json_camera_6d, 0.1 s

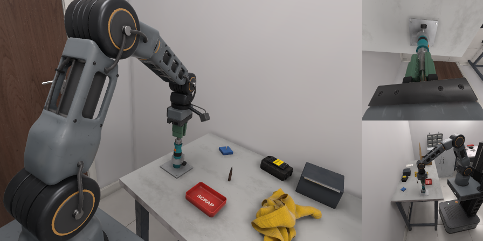R -7 45 738, -7 91 40, -46 33 -82, 13. Base. Camera 1317, 7 -91 -40
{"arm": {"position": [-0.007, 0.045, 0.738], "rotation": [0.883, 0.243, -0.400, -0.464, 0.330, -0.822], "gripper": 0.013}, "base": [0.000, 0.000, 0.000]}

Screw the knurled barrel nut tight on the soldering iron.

{"arm": {"position": [-0.007, 0.045, 0.738], "rotation": [0.520, 0.378, -0.766, -0.852, 0.158, -0.499], "gripper": 0.000}, "base": [0.000, 0.000, 0.000]}
